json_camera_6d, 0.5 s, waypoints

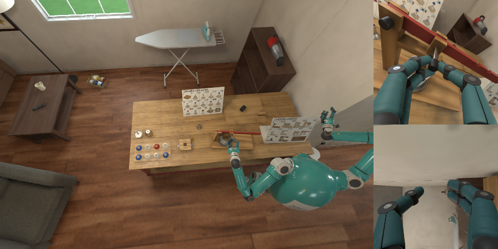R 1148 -111 1259, 40 -83 38, 1 42 91, 43, tips 0 -31 146, 12 29 147, -12 29 147. L 388 135 1328, 10 -67 73, 89 -26 -37, 5, tips 0 10 145, 12 -15 147, -12 -8 145. Base. Camera 2351, 1 -42 -91
{"right": {"position": [1.148, -0.111, 1.259], "rotation": [0.916, 0.361, -0.175, 0.007, 0.422, 0.906], "gripper": 0.043, "thumb": [0.000, -0.031, 0.146], "index": [0.012, 0.029, 0.147], "middle": [-0.012, 0.029, 0.147]}, "left": {"position": [0.388, 0.135, 1.328], "rotation": [-0.440, -0.693, -0.571, 0.892, -0.265, -0.366], "gripper": 0.005, "thumb": [0.000, 0.010, 0.145], "index": [0.012, -0.015, 0.147], "middle": [-0.012, -0.008, 0.145]}, "base": [0.000, 0.000, 0.000]}

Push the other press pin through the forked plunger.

{"right": {"position": [1.148, -0.111, 1.259], "rotation": [0.916, 0.361, -0.174, 0.006, 0.422, 0.906], "gripper": 0.043, "thumb": [0.000, -0.031, 0.146], "index": [0.012, 0.029, 0.147], "middle": [-0.012, 0.029, 0.147]}, "left": {"position": [0.388, 0.124, 1.333], "rotation": [-0.440, -0.693, -0.571, 0.892, -0.265, -0.366], "gripper": 0.000, "thumb": [0.000, -0.007, 0.137], "index": [0.012, 0.010, 0.134], "middle": [-0.012, -0.001, 0.142]}, "base": [0.000, 0.000, 0.000]}
